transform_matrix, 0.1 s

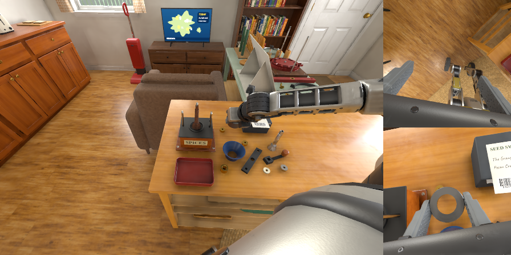R 437 -404 126, 52 -23 -82, -40 -91 0, 54. L 417 288 427, 0 0 -100, 0 -100 0, 110. Base. Head -27 46. Camera 113 -36 549, 62 -31 -72, -45 -89 0
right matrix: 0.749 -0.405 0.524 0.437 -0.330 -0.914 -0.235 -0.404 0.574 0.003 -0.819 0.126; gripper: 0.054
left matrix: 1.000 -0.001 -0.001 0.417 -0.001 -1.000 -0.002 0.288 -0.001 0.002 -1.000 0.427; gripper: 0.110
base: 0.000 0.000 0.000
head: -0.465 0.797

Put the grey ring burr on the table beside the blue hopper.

right matrix: 0.754 -0.390 0.528 0.437 -0.318 -0.921 -0.227 -0.402 0.575 0.003 -0.818 0.071; gripper: 0.043
left matrix: 1.000 -0.001 -0.001 0.417 -0.001 -1.000 -0.002 0.288 -0.001 0.002 -1.000 0.426
